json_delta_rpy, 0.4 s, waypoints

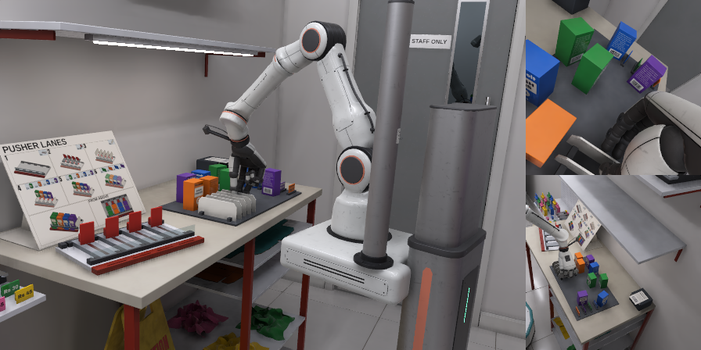R 604 -125 61, -3 20 -98, 18 -96 -20, 14, tips 21 49 177, 33 84 178, 9 84 178, -14 57 94, -30 56 84. Base. Camera -509 1142 513, 61 -76 -22, -78 -63 5

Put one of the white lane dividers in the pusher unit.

{"arm": {"position": {"x": 0.0, "y": -0.1, "z": 0.0}, "grip": 0.02, "thumb": {"thumb_x": 0.0, "thumb_y": 6.1, "thumb_z": 0.0}, "index": {"index_x": 0.6, "index_y": -7.3, "index_z": 0.1}, "middle": {"middle_x": 0.0, "middle_y": -5.5, "middle_z": 0.0}, "ring": {"ring_x": -0.1, "ring_y": -0.6, "ring_z": -0.8}, "little": {"little_x": -0.4, "little_y": 0.0, "little_z": -0.5}}}
